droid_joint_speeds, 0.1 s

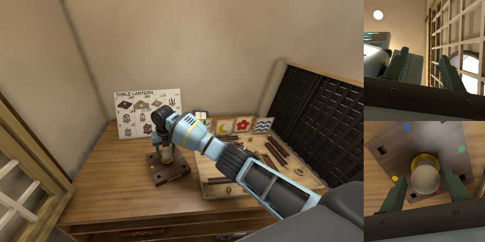R joints 71 6 -50 61 46 -103 43, 563 -89 955, 1 0 -100, -6 -100 0, 60. L joints -44 10 -6 117 9 89 -6, 120 264 1047, 48 5 87, 4 100 -8, 52. Torso joints 510. Base. Camera 106 -26 1453, 78 -25 -57, -30 -95 0

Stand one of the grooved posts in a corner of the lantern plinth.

[0.20, 0.01, 0.12, 0.12, 0.09, -0.31, 0.05, 0.45, 0.00, 0.00, 0.00, 0.00, 0.00, 0.00, 0.00, 0.53, 0.000, 0.000, 0.000, 0.00]
